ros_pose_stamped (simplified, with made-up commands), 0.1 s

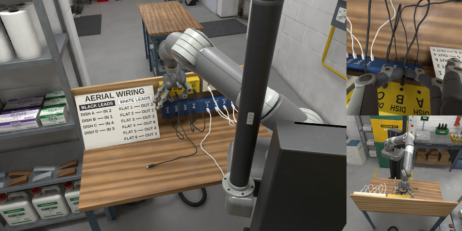R 540 446 219, 12 -8 -99, -41 90 -12, 0, tips 0 -14 158, 30 114 166, 0 9 161, -30 114 165. Base. Camera -557 218 944, 78 18 -59, 20 -98 -4
pose: {position: {x: 0.5403, y: 0.4462, z: 0.2188}, orientation: {x: -0.212, y: 0.975, z: -0.050, w: 0.051}}
gripper: {position: 0.0000}
thumb: {thumb_x: 0.0000, thumb_y: -0.0140, thumb_z: 0.1581}
index: {index_x: 0.0303, index_y: 0.1136, index_z: 0.1662}
middle: {middle_x: 0.0000, middle_y: 0.0089, middle_z: 0.1609}
ring: {ring_x: -0.0303, ring_y: 0.1144, ring_z: 0.1653}
base: {forward: 0.0000, left: 0.0000, turn_left: 0.000}

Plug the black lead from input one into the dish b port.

pose: {position: {x: 0.5463, y: 0.4475, z: 0.2206}, orientation: {x: -0.217, y: 0.974, z: -0.054, w: 0.046}}
thumb: {thumb_x: 0.0000, thumb_y: -0.0105, thumb_z: 0.1560}
index: {index_x: 0.0303, index_y: 0.1170, index_z: 0.1630}
middle: {middle_x: 0.0000, middle_y: 0.0030, middle_z: 0.1572}
ring: {ring_x: -0.0303, ring_y: 0.1112, ring_z: 0.1671}
base: {forward: -0.0001, left: 0.0000, turn_left: 0.000}
